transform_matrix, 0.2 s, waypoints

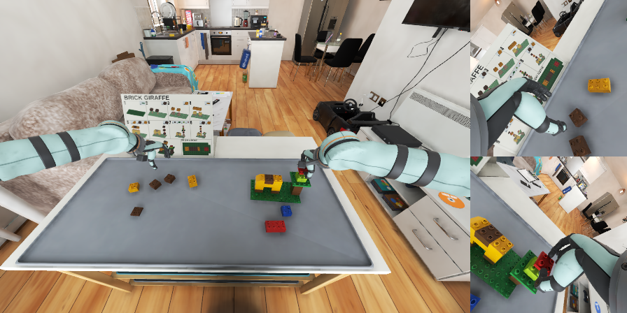R 558 -240 140, 0 0 -100, 100 -9 0, 16, tips 14 19 91, 14 58 92, 5 37 55. L 623 282 123, 0 0 -100, -93 37 0, 55, tips 12 -5 104, 18 -73 106, 3 -74 105. Base. Head 0 31. Camera 189 0 553, 73 0 -68, 0 -100 0
right matrix: 0.092 0.996 0.004 0.558 0.996 -0.092 0.003 -0.240 0.004 0.004 -1.000 0.140; gripper: 0.016; thumb: 0.014 0.019 0.091; index: 0.014 0.058 0.092; middle: 0.005 0.037 0.055
left matrix: -0.366 -0.931 0.001 0.623 -0.931 0.366 -0.001 0.282 0.000 -0.002 -1.000 0.123; gripper: 0.055; thumb: 0.012 -0.005 0.104; index: 0.018 -0.073 0.106; middle: 0.003 -0.074 0.105
base: 0.000 0.000 0.000
head: -0.002 0.549

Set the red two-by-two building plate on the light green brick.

right matrix: 0.100 0.995 0.012 0.559 0.993 -0.101 0.064 -0.242 0.065 0.006 -0.998 0.129; gripper: 0.002; thumb: 0.014 0.021 0.089; index: 0.015 0.053 0.090
left matrix: -0.366 -0.931 0.001 0.623 -0.931 0.366 -0.001 0.282 0.000 -0.001 -1.000 0.123; thumb: 0.012 -0.006 0.104; index: 0.017 -0.073 0.105
